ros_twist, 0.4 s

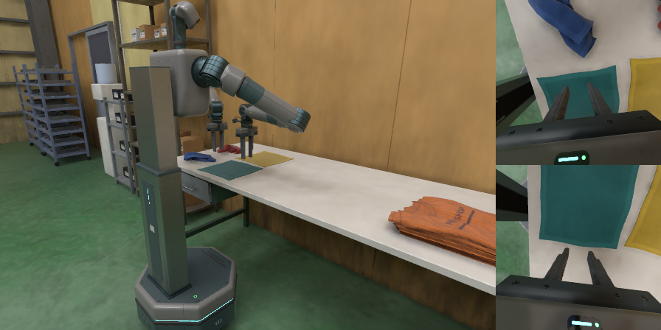R 365 -123 912, -1 0 -100, 100 3 -1, 47. L 356 129 912, 0 0 -100, 100 3 0, 46. Base. Camera -738 -1289 1356, 66 69 -30, 72 -69 -1

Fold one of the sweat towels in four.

right_twist: {linear: {x: -0.002, y: 0.023, z: -0.134}, angular: {x: -0.01, y: 0.00, z: 0.04}}
right_gripper: {position: 0.047}
left_twist: {linear: {x: -0.007, y: 0.000, z: -0.134}, angular: {x: 0.00, y: 0.00, z: 0.03}}
left_gripper: {position: 0.049}
cmd_vel: {linear: {x: 0.000, y: 0.000}, angular: {z: 0.000}}
